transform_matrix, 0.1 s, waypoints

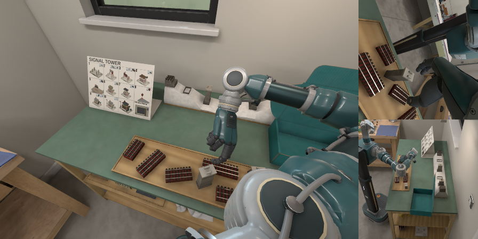R 232 -319 194, 24 33 -91, -82 58 0, 68, tips 15 5 125, 24 88 125, 6 88 125, -10 40 66, -21 39 59. Base. Head -42 46. Camera 110 -60 608, 52 -46 -72, -67 -74 0
matrix: -0.525 -0.817 0.238 0.232 -0.747 0.577 0.330 -0.319 -0.407 -0.005 -0.913 0.194; gripper: 0.068; thumb: 0.015 0.005 0.125; index: 0.024 0.088 0.125; middle: 0.006 0.088 0.125; ring: -0.010 0.040 0.066; little: -0.021 0.039 0.059
base: 0.000 0.000 0.000
head: -0.733 0.801

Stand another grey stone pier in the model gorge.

matrix: -0.383 -0.907 0.177 0.209 -0.829 0.422 0.367 -0.286 -0.408 -0.006 -0.913 0.175; index: 0.024 0.089 0.125
head: -0.723 0.799
